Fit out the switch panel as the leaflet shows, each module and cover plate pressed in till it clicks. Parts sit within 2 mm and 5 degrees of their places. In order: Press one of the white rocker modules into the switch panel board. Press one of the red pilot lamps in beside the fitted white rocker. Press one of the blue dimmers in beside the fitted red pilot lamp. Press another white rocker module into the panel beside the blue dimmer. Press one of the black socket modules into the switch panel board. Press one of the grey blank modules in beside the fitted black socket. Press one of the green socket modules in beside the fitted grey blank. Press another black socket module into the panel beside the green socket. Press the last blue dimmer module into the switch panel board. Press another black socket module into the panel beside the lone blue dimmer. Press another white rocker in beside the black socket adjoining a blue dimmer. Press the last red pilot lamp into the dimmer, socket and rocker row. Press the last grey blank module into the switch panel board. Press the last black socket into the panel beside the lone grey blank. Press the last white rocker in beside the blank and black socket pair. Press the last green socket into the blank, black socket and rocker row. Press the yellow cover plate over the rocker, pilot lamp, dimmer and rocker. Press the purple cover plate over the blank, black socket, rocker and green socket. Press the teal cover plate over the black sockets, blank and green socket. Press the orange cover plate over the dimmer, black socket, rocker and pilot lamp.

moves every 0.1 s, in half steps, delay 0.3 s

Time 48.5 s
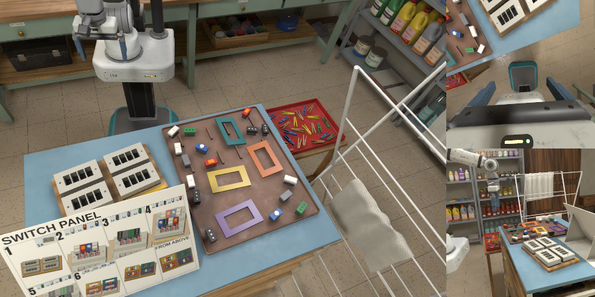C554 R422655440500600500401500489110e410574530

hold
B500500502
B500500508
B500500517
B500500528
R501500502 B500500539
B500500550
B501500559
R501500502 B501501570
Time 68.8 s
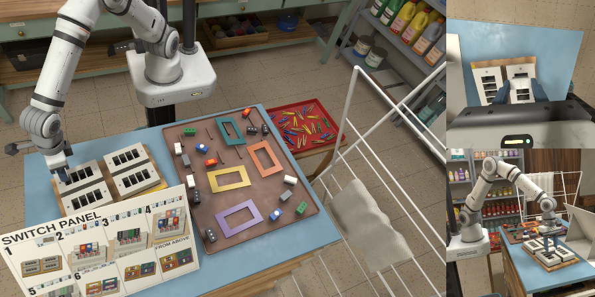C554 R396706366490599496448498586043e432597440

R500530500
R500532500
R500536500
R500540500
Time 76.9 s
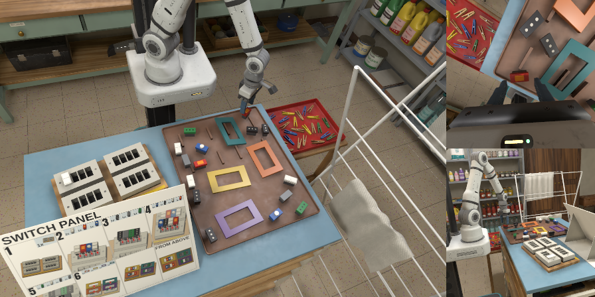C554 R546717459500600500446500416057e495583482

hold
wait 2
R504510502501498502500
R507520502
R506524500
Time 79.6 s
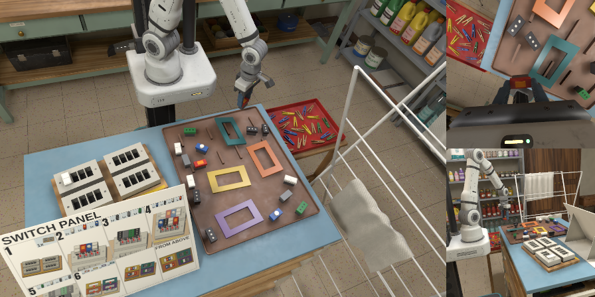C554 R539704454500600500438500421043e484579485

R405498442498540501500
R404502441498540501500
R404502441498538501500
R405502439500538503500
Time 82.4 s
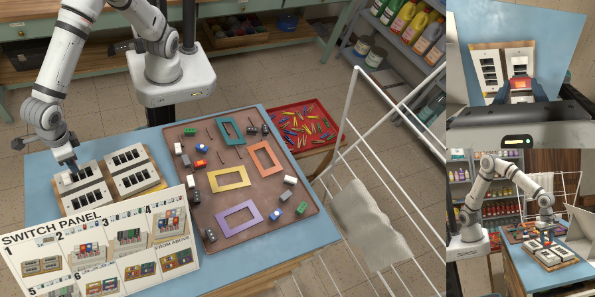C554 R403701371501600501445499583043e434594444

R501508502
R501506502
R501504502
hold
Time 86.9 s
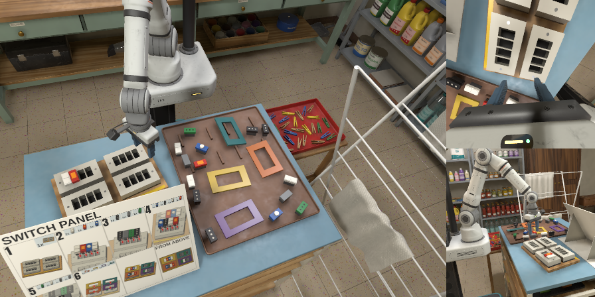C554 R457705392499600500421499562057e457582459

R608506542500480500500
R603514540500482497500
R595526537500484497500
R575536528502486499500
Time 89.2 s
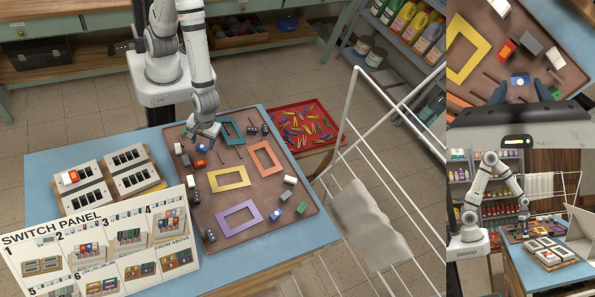C554 R502720410500600500407500538057e478586457

hold
R500500500
R500500500500500500477
hold
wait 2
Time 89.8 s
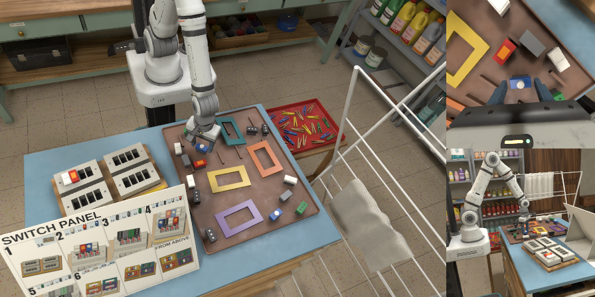C554 R502723409500600500407500538057e479587456

hold
hold
R500496500
R499476498
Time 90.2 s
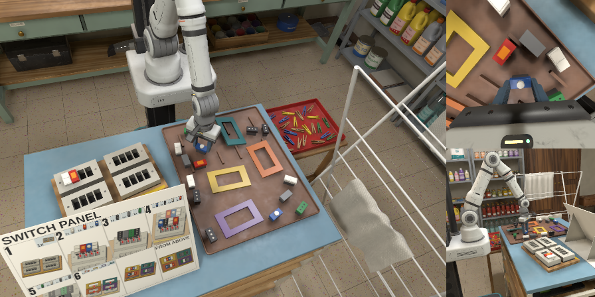C554 R502723409500600500407500538044e479587455

R495452497499502498500
R482428494500504500500
R467416489500506500500
R445418479500510500500
R421432470500516500500
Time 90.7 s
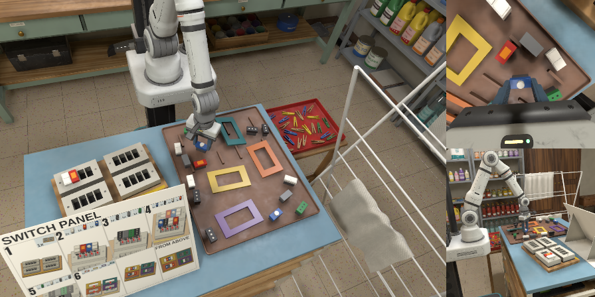C554 R502718409500600500408500538043e477585459

R405454463501518502500
R397476460501520502500
R392492458501520502500
R391500457501520502500
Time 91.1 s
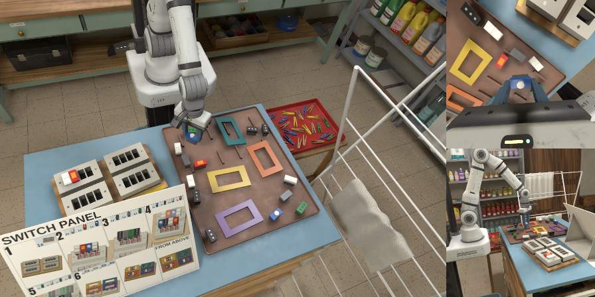C554 R491702405501600500411501545043e468579469

R391502457500520503500
R391502457500520503500
R390502458500520503500
R390504458500522503500
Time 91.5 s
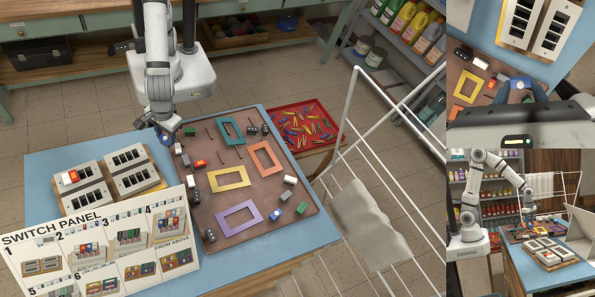C554 R468698396501600501418500557043e461580467

R390504458498522501500
R391504457500520500500
R391504457501520502500
R391504457500520503500
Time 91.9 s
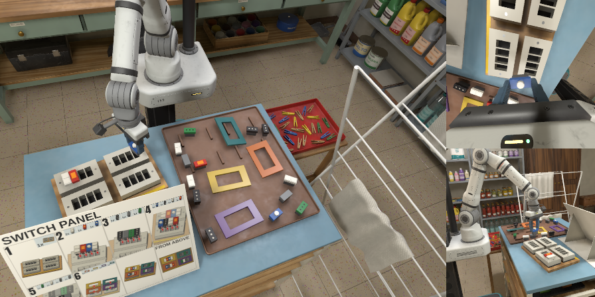C554 R448698389500600501426500568043e453582460

R397508460500520503500
R405512463498518501500
R425518472500514500500
R450522479500508500500
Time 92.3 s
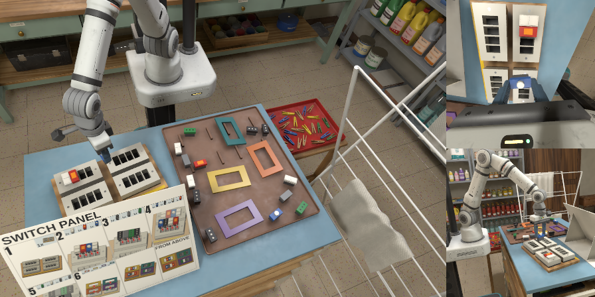C554 R422699379500600501439499579043e444587452

R475520490498504501500
R493516498
R500510500
R501508502
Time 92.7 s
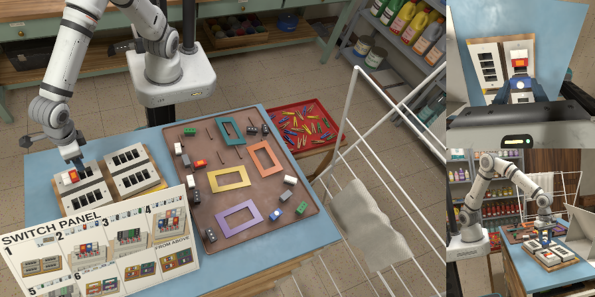C554 R406702373501600501447499585043e435593445

R500508500
hold
hold
R500500500
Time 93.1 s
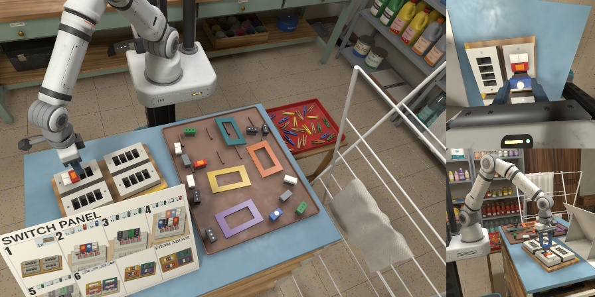C554 R405705372500600500448500585043e435594444

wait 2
R501512502
R501524502
R500530500
R500528500501500502500
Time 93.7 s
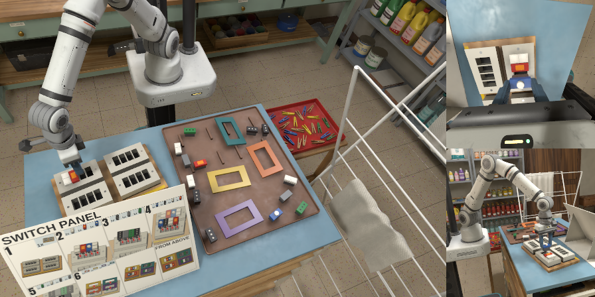C554 R405706372500600500448500585043e435594443

R500530500
R501534502
R500540503
R500542503
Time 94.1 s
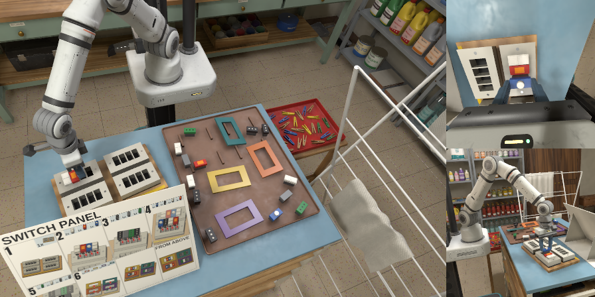C554 R405711372500600501448499585043e434596441

R500534503
hold
hold
R501512502
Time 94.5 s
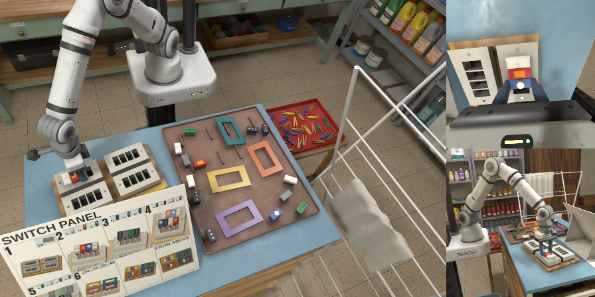C554 R405717372499600500448499585044e433599438

R501500502
R501498502
R501496502
hold
hold
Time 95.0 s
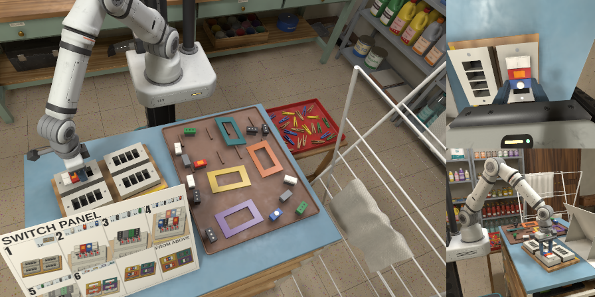C554 R405717372499600501448499585043e433599438

R501496502502500499511
hold
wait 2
R500500500
hold
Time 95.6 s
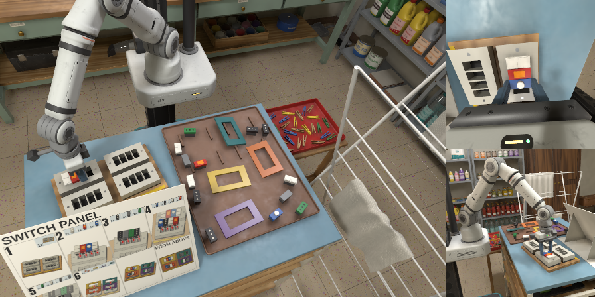C554 R405717372500600501448499585049e433599438

R503488503
R510466505500502500500
R527450513500504500500
R552446524500506500503
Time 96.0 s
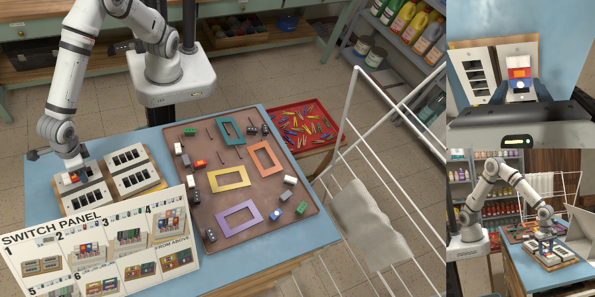C554 R406717372500600501448499585054e433599438

R577456534500510500500
R593472544500512500500
R602488547500512500500
R604498547500512500500
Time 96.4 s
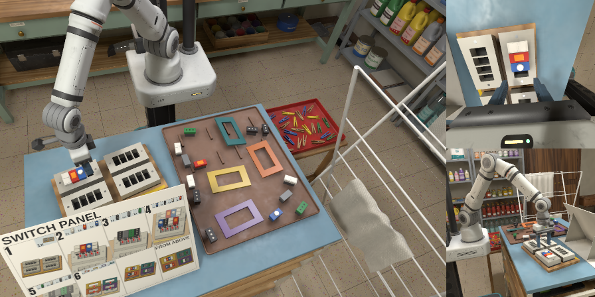C554 R413707376500600501451499587055e437593444

R604502547499512498500
R603504549499512498500
R603504549502514499500
R604504547502514499500
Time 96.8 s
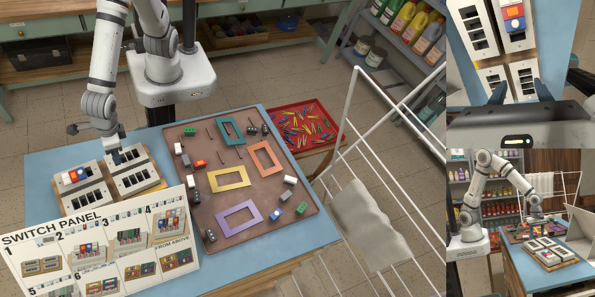C554 R432705384499600501458499591057e448586454

R604506547499512498500
R604508547499512498500
R600516546500512497500
R591528541502512499500
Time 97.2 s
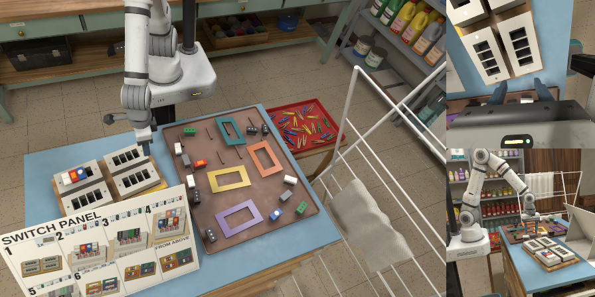C554 R454705394499600501467499594057e456582461

R569536531502508499500
R543540519500504497500
R521536509
R507524502500502500500
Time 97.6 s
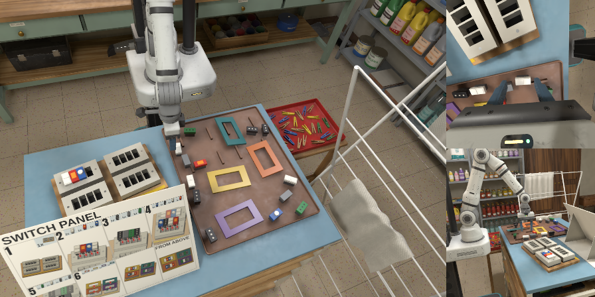C554 R477710405499600500476500597057e464581465

R501514502
R500510500
R500508500
R500506500
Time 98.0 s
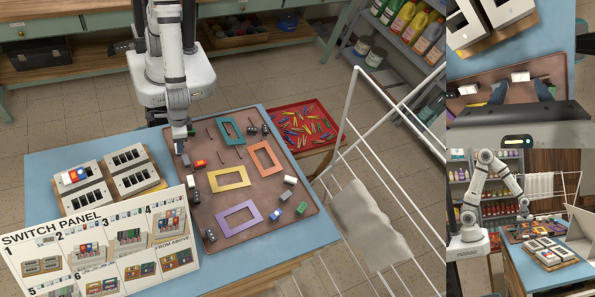C554 R481716407499600500478500597057e467583461

hold
hold
hold
hold
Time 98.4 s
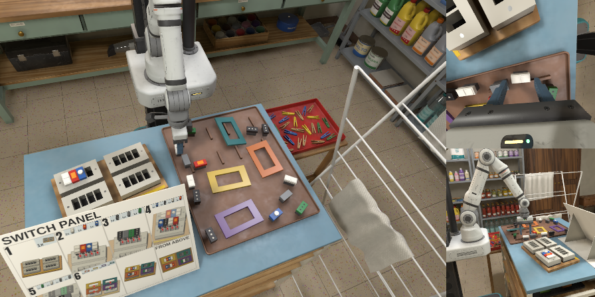C554 R481718407500600500478500597057e468583459

R500500500500500500490
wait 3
R500506500
R497518500500498497500
R497524500
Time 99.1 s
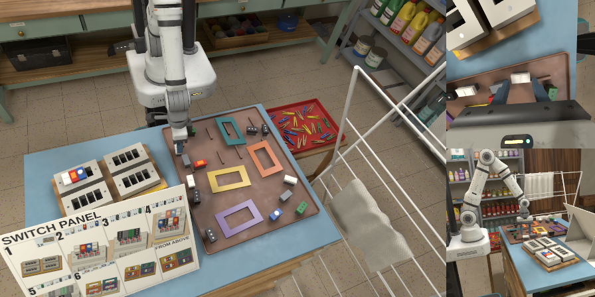C554 R481718407500600500478500597047e468583459

R497522500
R500514500
hold
hold
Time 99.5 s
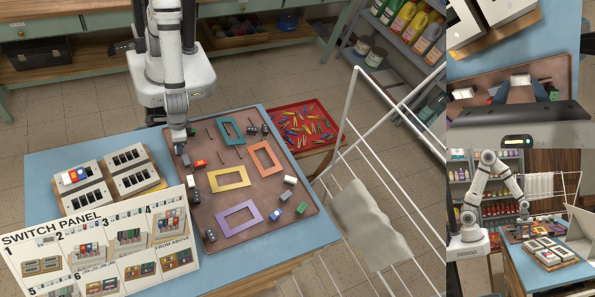C554 R481721407501600500477500597047e468585456

R500496500503500503510
R498482501
R500472500
R500470500
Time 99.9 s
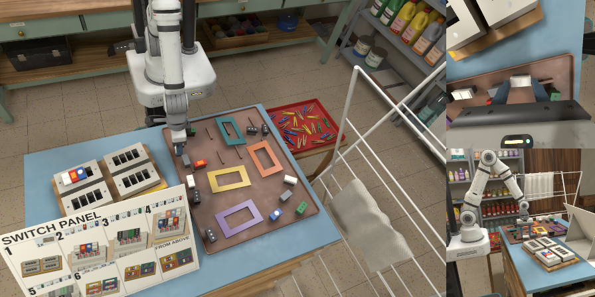C554 R481722406501600499477501597047e468585456

R500482500
hold
hold
hold
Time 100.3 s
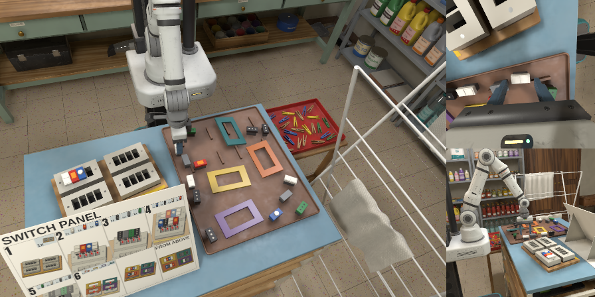C554 R481717407500600500477500597057e467583460

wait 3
R500500500499500498490
hold
R500498500500500500500
hold
R500500500
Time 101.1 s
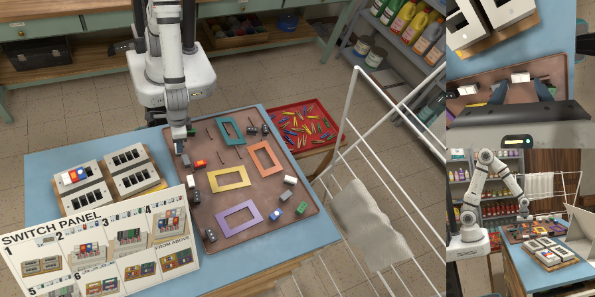C554 R481717407500600500477500597057e467583460

hold
R500510500
R501524502
R501532502
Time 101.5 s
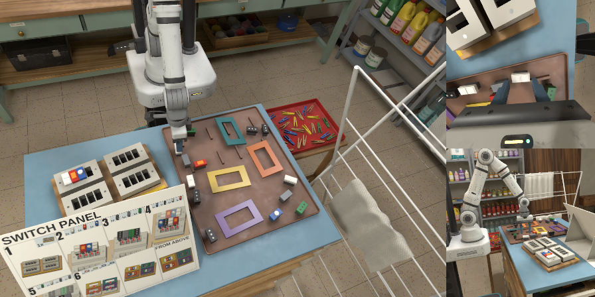C554 R481716407500600500477500597047e467583460

R500530500
R500518500
hold
hold
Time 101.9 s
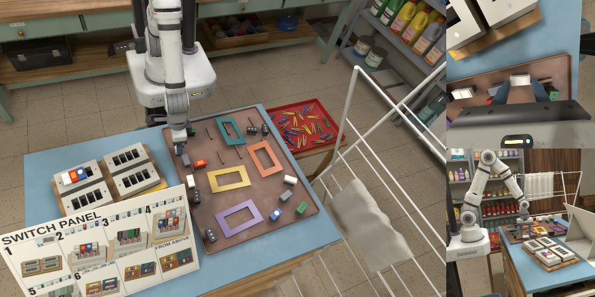C554 R481721407500600500477500597047e468584457

hold
R500510500
R500504500
R500490500
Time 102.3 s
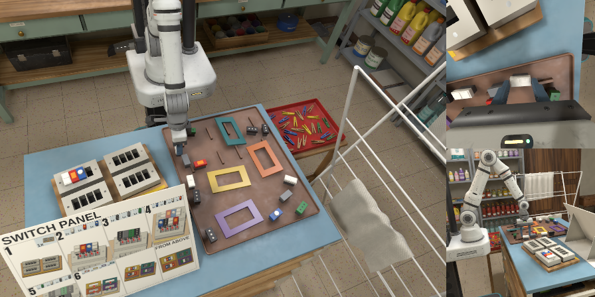C554 R481722407501600499477501597047e468585456

R500478500
R500472500
R500478500
R500490500
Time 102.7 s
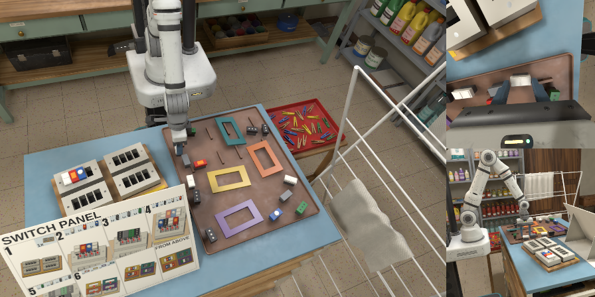C554 R481721407501600499477501597047e468584457

hold
hold
R500480497
R503460492
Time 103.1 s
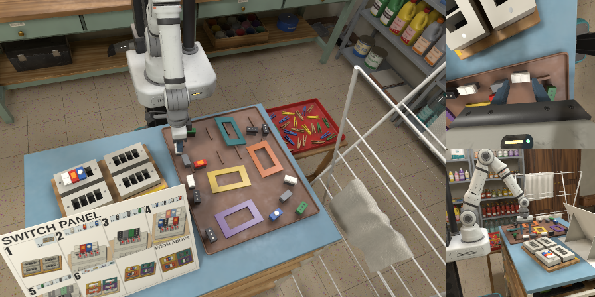C554 R481717407500600500477500597047e467583460

R510450475
R519452455500498500504
R528466431
R536482416500496500500
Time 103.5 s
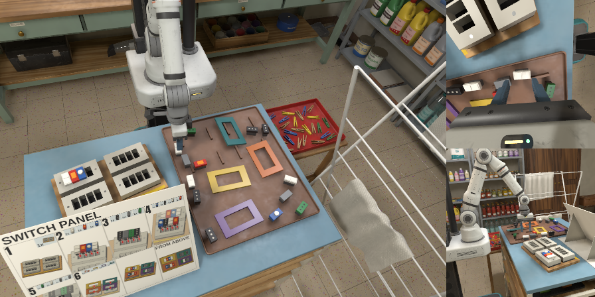C554 R481713406500600500477500597047e466582463

R539500408500496500500
R539512408500496500500
R533526419500496500500
R526536435500496500500
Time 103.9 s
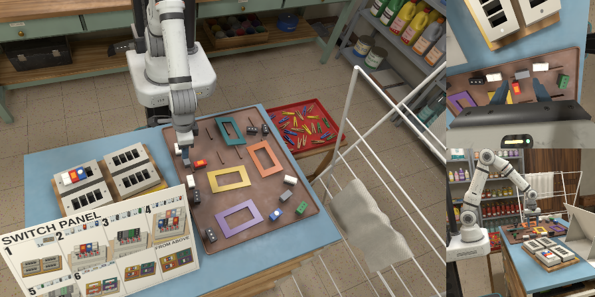C554 R488705390500600500475500597051e468583459

R516540460
R510538481
R503528495
R502518499
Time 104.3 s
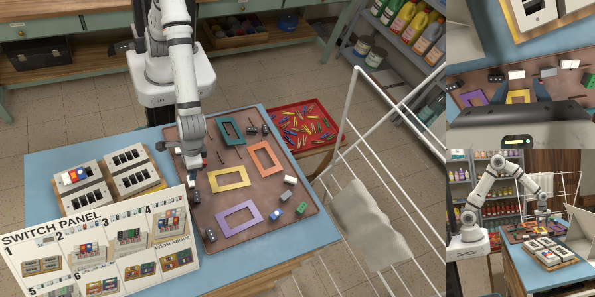C554 R494711375500600501472499596051e473592444

R498510501
R498508501
R500506500
R500504500
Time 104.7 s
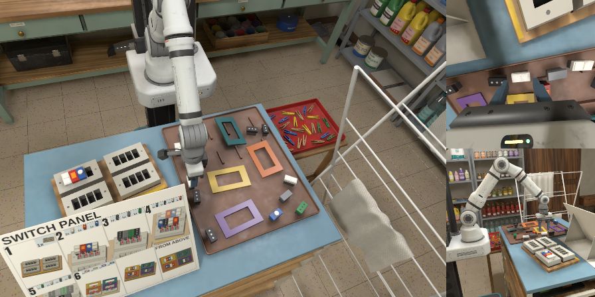C554 R495717373500600501472499596051e475596440

hold
hold
R500500500
hold
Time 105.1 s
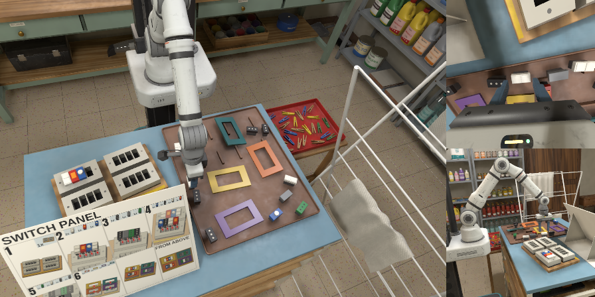C554 R495718373500600500472500596051e475596439

hold
R498504501500498500500
R497510503
R497514503
R498514501
R500514500
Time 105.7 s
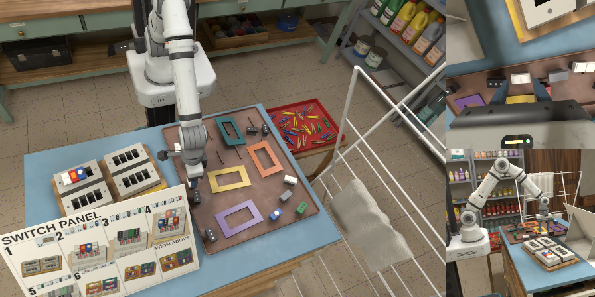C554 R495719373500600500471500596051e475596439

R500514500
R501510502
R501508502
hold
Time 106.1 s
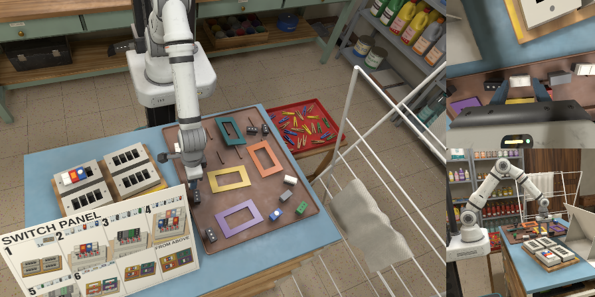C554 R494721373500600500471500596051e475598437

hold
hold
R498500501500500500484
hold
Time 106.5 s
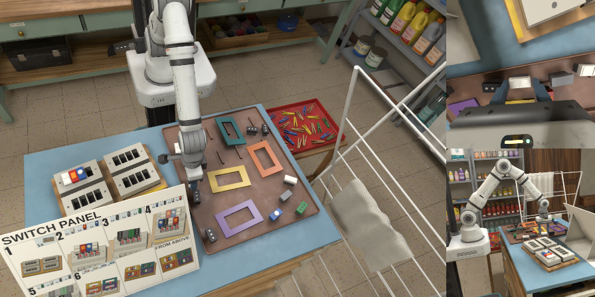C554 R495723374500600500471500596051e476598437

hold
hold
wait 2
R500496500
R499478498
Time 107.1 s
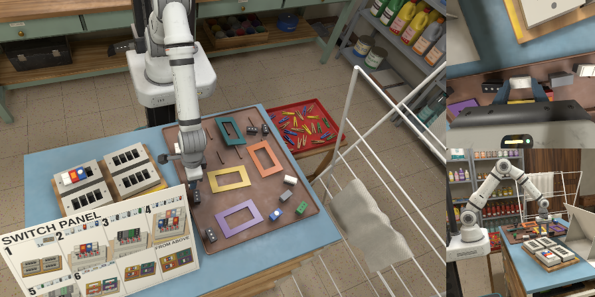C554 R494723374500600500471500596044e476598437

R494456500
R484432500500498500500
R472418501500496500500
R448420500500496500500
R425430502500494500500
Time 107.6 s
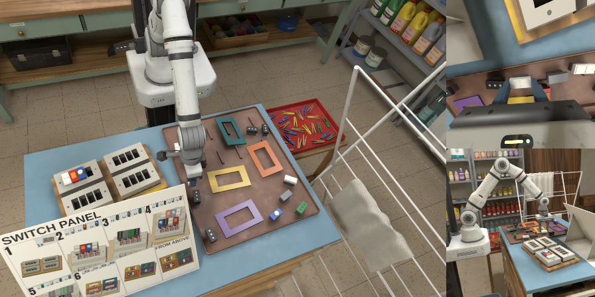C554 R494717374500600500471500596044e475596439

R409450502500492500500
R399470503500492500500
R393488502501492502500
R391496502501490502500
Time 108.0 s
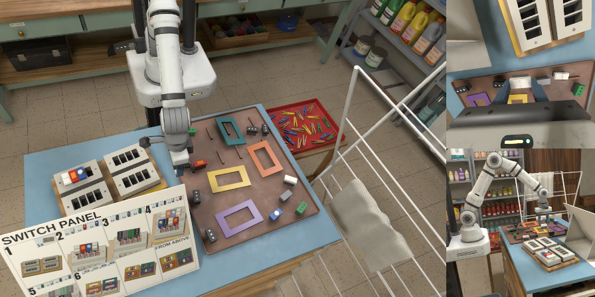C554 R481701374501600500467500594044e468589448

R391500502500490503500
R391500502500490503500
R391500502501490502500
R391502502500490500500
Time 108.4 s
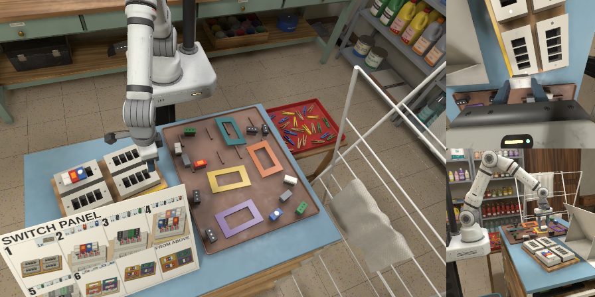C554 R461699374501600501462500592044e459587451

R392502501500492500500
R392502501501492502500
R398506501501492502500
R406510502500492503500
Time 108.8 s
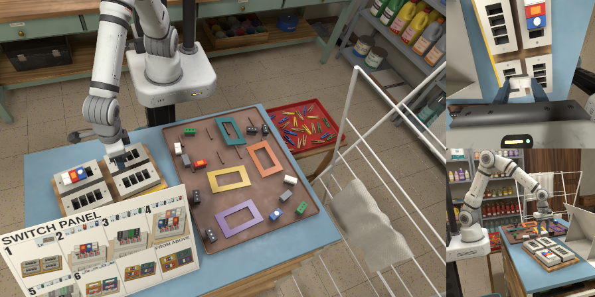C554 R435699375501600501454500589044e450587450

R430516502498494501500
R455520500500496500500
R479520500
R493516501
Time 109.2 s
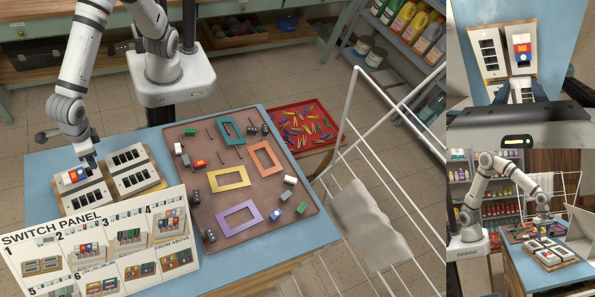C554 R414701375500600501449499586044e441590448

R498510501
R500508500
R500506500
R501504502
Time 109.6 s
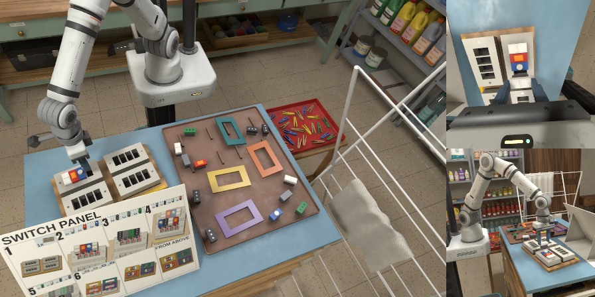C554 R410704375500600501448499586044e437592446

hold
R500500500
hold
hold
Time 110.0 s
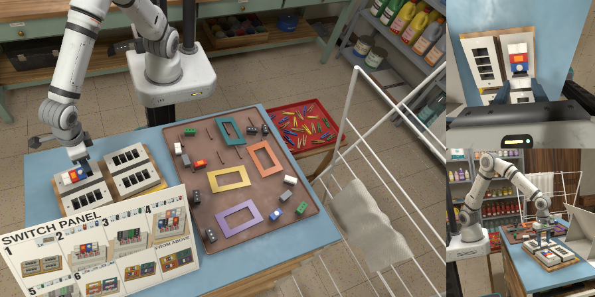C554 R410706375500600501448499586044e437592445

hold
R500512500498498501500
R500524500
R500530500
R500530500
R500530500
